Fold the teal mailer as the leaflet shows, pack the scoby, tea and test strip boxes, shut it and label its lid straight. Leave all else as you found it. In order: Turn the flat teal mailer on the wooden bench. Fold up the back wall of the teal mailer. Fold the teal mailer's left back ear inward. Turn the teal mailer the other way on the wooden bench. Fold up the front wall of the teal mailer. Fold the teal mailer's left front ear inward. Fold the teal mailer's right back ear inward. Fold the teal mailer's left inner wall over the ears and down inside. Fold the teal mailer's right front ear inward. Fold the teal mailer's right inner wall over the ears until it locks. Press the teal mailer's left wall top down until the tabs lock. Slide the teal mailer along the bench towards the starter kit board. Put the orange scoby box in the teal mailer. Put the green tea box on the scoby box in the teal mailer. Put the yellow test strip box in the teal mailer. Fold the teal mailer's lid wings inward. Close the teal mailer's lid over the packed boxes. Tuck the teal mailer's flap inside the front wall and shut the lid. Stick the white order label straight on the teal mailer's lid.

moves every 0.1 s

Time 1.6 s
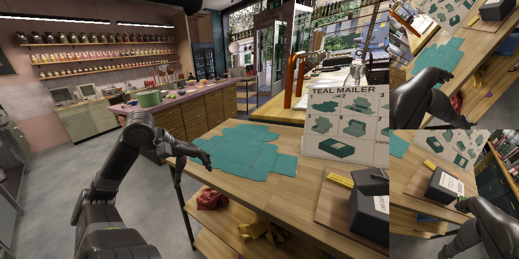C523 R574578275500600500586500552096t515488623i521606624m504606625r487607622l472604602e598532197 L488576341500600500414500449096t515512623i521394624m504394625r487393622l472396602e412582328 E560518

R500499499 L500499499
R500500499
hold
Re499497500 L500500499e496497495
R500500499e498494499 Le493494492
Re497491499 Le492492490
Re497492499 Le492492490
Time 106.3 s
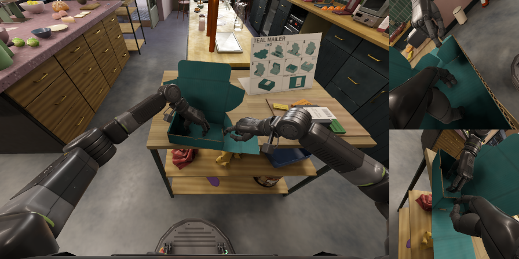C550 R544622339499600508422494562000t533578594i528609620m506540564r490538559l478538555e621589267 L501633358499600501401499513053t516485624i524416625m507417624r491459561l479460555e428588306 E500549

R478491503482495491500i501505498 Lr499500502l500501502
R478491500482496491500i501506498 L497509499m500498501r499500502
R479492497483496490500i501505498 Lt500505500r500500502l500500501
R480493494483497490500 Li500499501l500500501
R482493493485497491500i501501500
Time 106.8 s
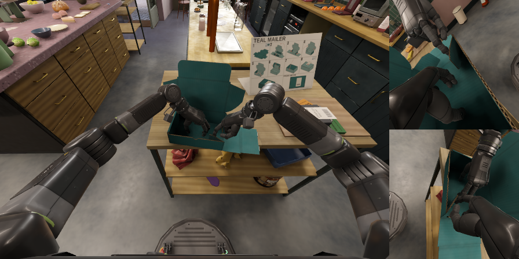C550 R536618337515597479420525554000t533578594i529614618m506540564r490538559l478538555e607588288 L501632358499600501401499513056t515488624i524416625m507417625r490460564l478461558e428588306 E500549

R488495495490498494500i501500500 Lr500500501
R496498499497499498500i501500501
R506501503505501503500 L498509498500500502500l501500501
R514502505513502508500i501499501
R518501504517503510500i501496502
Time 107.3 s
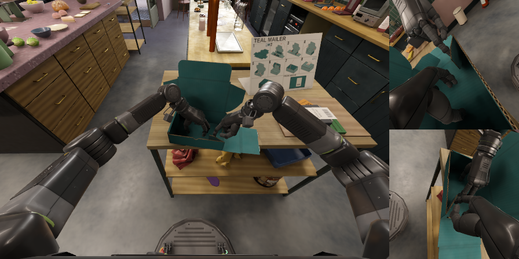C550 R537618337512598483419520555000t533578594i529613620m506540564r490538559l478538555e607588288 L501632358500600501401500513057t515488624i524416625m507416625r490460565l479461558e428588306 E500549

R520499503518504510500i500495502
R521496502518505508500i500495502
R523494503517506506500 L497509499
R526491508512508499500i500501500
R529490514507509494500
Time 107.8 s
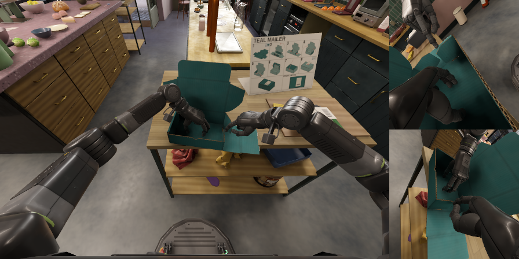C550 R548615341505600509425498566000t533578594i529609622m506540564r490538559l478538555e620587272 L501632358500600501401500513057t515489624i524417626m507416625r490460565l479461559e428588306 E500549

R531494518503509493500
R531501520502508495500
R524509523502508495500
R512514524502508496500
R492514517499508500500
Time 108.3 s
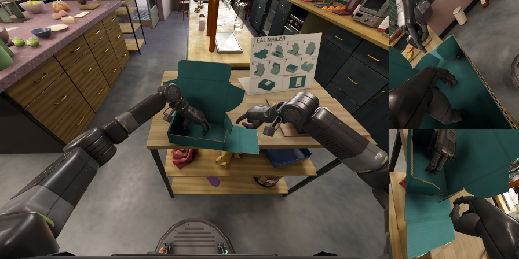C550 R560618352514598511435501576000t533578594i529610622m506540564r490538559l478538555e621586272 L501632358500600501401500513057t516489624i524417626m507416625r490460565l479461559e428588306 E500549

R476511508496507505500
R466506500493507510500
R464503499492507513500
R463503503498507513500i500501499
R464506510505507510500
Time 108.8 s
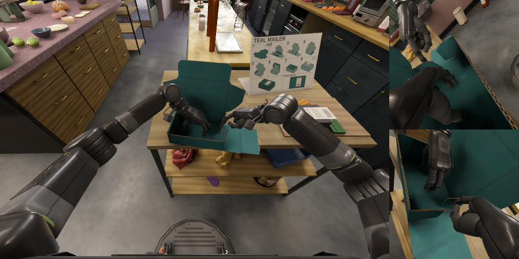C550 R543622353497600503445496583000t533578594i529609622m506540564r490538559l478538555e612593278 L501632358500600501401500513057t516489624i524417626m507416625r490460565l479461559e428588306 E500549

R470508516511507505500
R476507519513507502500
R486505513510505501500
R495501505504502500500
R506495494496498500500i500502499
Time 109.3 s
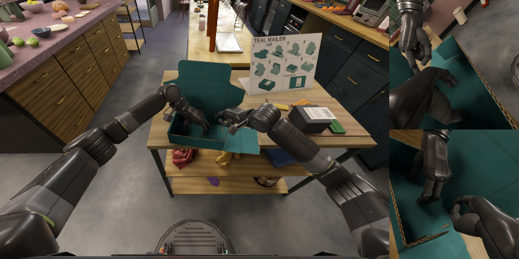C550 R535624359494599516452483586000t533578594i529609621m506540564r490538559l478538555e606600279 L501632358500600501401500513057t516489624i524416626m507416625r490460565l479461559e428588306 E500549

R514489487490495500500
R521483484487493500500
R525480485487492500500i500501500
R526484486491490505500
R526492486496490511500
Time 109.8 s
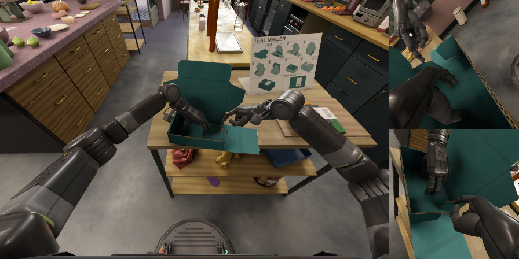C550 R546617351490599498441496580000t533578594i529611621m506540564r490538559l478538555e614592278 L501632358500600500401500514057t516489624i524416626m507416625r490460565l479461559e428588306 E500549

R525498486500490515500i500499501
R524501486502491516500
R525505485504491515500i500499500
R528509484506491514500
R532514482510491512500
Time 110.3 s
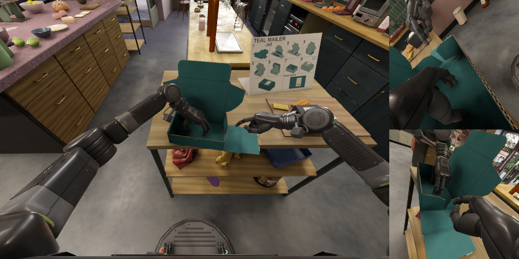C550 R559619343465594500432475569000t533578594i529610621m506540564r490538559l478538555e624590261 L501632358500600501401500513057t516489624i524416626m507416625r490460565l479461559e428588306 E500549

R534518481514492509500
R535521480516493507500
R534521481516493507500e501508464
R531520484514494506500
R525516487511495505500
